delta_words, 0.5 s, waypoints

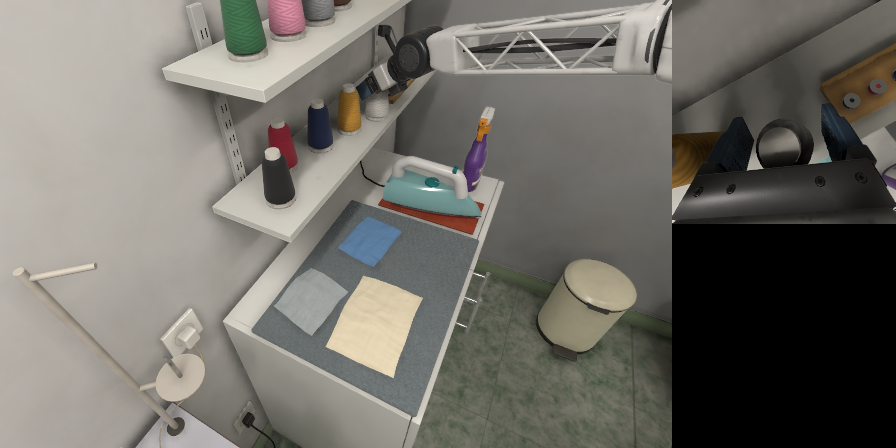R 86 417 952, -50 64 58, 76 0 65, 77. Camera 825, -3 69 72, 100 4 0

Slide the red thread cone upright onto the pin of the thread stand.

R right 34 up 19 near 64 tipaway 1 ccw 1 open 3
